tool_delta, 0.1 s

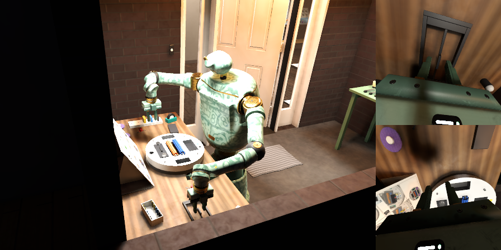R -204 841 1583, 0 100 -1, 90 1 44, 34. L 80 982 968, 1 100 0, 92 -1 38, 34. Base. Camera 1022, 1 49 87, 100 -3 0

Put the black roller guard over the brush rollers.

R500500500 L500499509500500500500
